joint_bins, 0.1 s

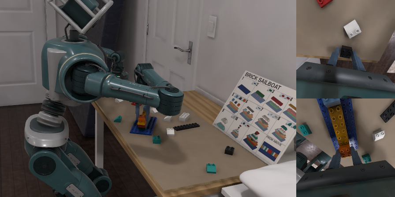R joints 82 35 -84 131 -95 95 30, 306 -88 80, 1 1 -100, 91 -41 0, 31. L joints 110 96 -122 135 -100 83 -51, 282 366 34, 1 1 -100, -100 1 -1, 39. Torso joints 323. Base. Camera -66 -1416 650, 27 91 -33, 96 -27 5

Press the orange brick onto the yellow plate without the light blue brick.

128 128 128 128 128 128 128 49 128 128 128 127 128 127 128 89 128 128 128 128
